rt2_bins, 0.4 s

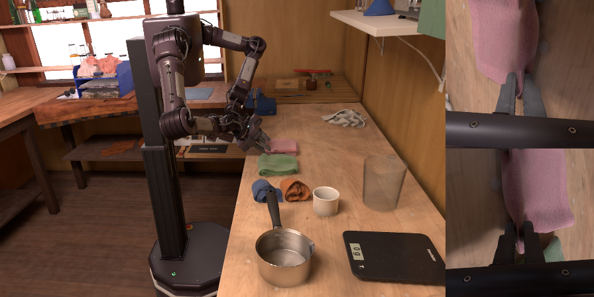R 401 -94 906, 73 17 -66, 67 0 74, 9. L 402 5 906, 74 -11 -67, -67 0 -74, 8. Base. Camera 404 -1392 1514, -13 90 -42, 99 11 -7

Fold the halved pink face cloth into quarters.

0 127 128 129 129 129 128 199 128 128 129 129 127 129 211 128 128 128
